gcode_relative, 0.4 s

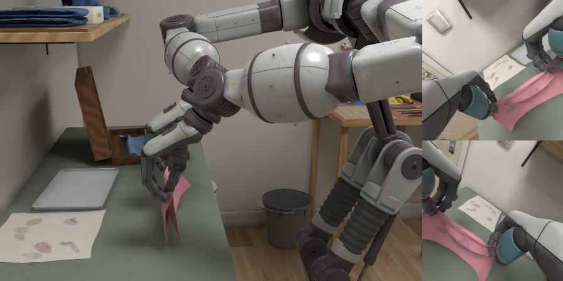R 582 199 143, 1 0 -100, 100 1 1, 0, tips 23 52 150, 30 69 153, 6 67 152. L 585 386 144, 0 1 -100, -100 8 0, 0, tips 24 -56 152, 30 -75 153, 6 -63 155. Base. Camera 591 1367 553, -10 -95 -29, -99 11 0

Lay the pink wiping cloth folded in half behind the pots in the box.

T1 G91 G1 X0.1 Y0.0 Z20.1 A0.0 B0.0 C0.0 S0.1
T2 G91 G1 X-0.4 Y-0.2 Z20.6
